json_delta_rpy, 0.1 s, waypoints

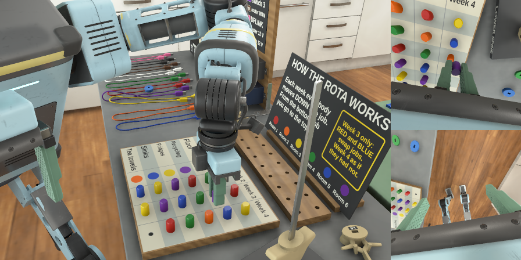R 492 -108 1043, 0 0 -100, 0 -100 0, 110. L 483 253 839, 0 1 -100, 87 -50 0, 16. Base. Camera 831 -164 1307, -60 62 -51, 72 69 -1

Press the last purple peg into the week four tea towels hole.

{"right": {"position": {"x": 0.1, "y": -0.1, "z": 0.1}}, "left": {"position": {"x": -58.5, "y": -83.5, "z": 0.0}, "rotation": {"roll": -0.3, "pitch": 0.6, "yaw": 0.2}, "grip": 0.00}, "base": {"forward": 0.0, "left": 0.1, "turn_left": 0.0}}
